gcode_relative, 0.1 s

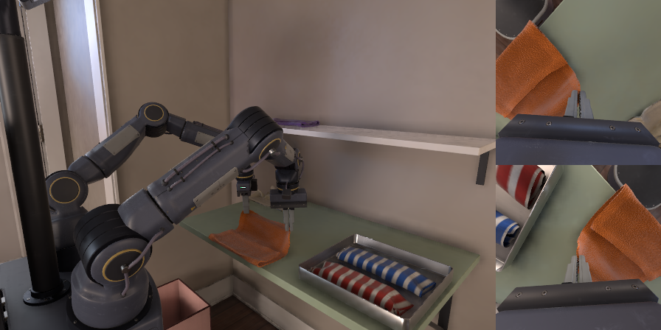R 614 -131 79, 8 0 -100, -71 70 -6, 3. L 612 76 78, 8 1 -100, 70 71 6, 4. Base. Camera -90 -755 489, 63 74 -22, 76 -65 -1

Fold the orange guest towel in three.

T1 G91 G1 X-7.6 Y0.2 Z4.0 A0.1 B-1.2 C0.0 S0.2
T2 G91 G1 X-7.5 Y-0.3 Z3.6 A-0.3 B-1.3 C0.0 S1.0
